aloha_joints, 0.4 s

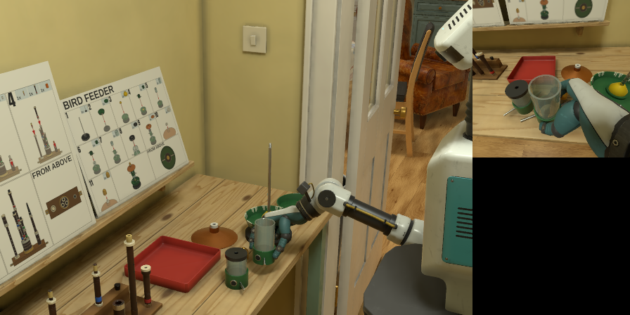R joints 6 26 108 44 -60 32, 509 -249 824, 14 61 -78, 98 -22 0, 53, tips 15 11 125, 24 80 125, 6 79 126, -10 43 56, -22 42 50. Torso joints 319. Base. Camera -52 1034 1623, 42 -83 -36, -89 -45 0
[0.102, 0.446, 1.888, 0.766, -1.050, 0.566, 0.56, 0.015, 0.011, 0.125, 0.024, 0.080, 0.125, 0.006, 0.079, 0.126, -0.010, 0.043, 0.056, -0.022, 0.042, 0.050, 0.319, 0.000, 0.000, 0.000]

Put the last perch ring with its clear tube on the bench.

[0.093, 0.416, 1.835, 0.760, -1.008, 0.515, 0.40, 0.015, 0.023, 0.123, 0.024, 0.074, 0.125, 0.006, 0.073, 0.125, -0.011, 0.042, 0.056, -0.021, 0.042, 0.050, 0.320, 0.000, 0.000, 0.000]
